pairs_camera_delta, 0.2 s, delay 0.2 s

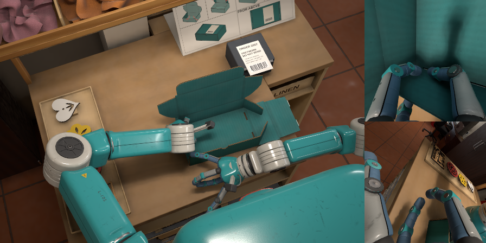R 43 165 1134, -87 36 35, -18 -87 45, 126, tips 0 -91 113, 10 0 123, 0 82 119, -10 0 123. L -7 36 1268, -2 -3 100, 90 43 3, 10, tips 0 14 120, 17 0 120, 0 -9 119, -10 0 120. Base. Camera 1168, -2 -45 -89

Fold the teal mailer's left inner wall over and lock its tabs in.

R: position x=-4 y=-8 z=+13 rotation rx=-0.1 ry=-0.1 rz=-0.1 thumb thumb_x=+0 thumb_y=+0 thumb_z=+1 index index_x=+0 index_y=+0 index_z=+0 middle middle_x=+0 middle_y=+0 middle_z=+0 ring ring_x=+0 ring_y=+0 ring_z=+0 | L: position x=+1 y=+3 z=+3 rotation rx=-0.7 ry=-1.7 rz=+0.9 grip=-10 thumb thumb_x=+0 thumb_y=-16 thumb_z=-10 index index_x=-23 index_y=+0 index_z=-15 middle middle_x=+0 middle_y=+22 middle_z=-17 ring ring_x=+24 ring_y=+0 ring_z=-19 | base forward=+0 left=+0 turn_left=+0.0
